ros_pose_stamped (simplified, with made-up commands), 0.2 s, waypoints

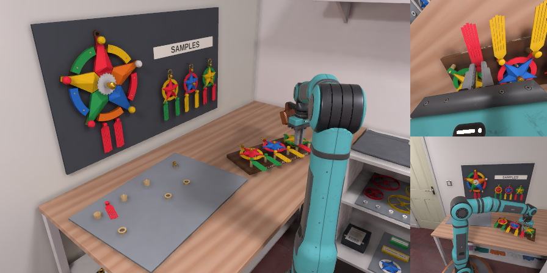R 197 -585 74, 0 0 -100, 60 80 0, 13. Camera 85 719 708, 36 -82 -44, -92 -39 -1
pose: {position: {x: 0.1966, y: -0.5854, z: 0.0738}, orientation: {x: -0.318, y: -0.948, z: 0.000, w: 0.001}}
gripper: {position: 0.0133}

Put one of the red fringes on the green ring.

pose: {position: {x: 0.1966, y: -0.5857, z: 0.0685}, orientation: {x: -0.318, y: -0.948, z: 0.000, w: 0.001}}
gripper: {position: 0.0091}
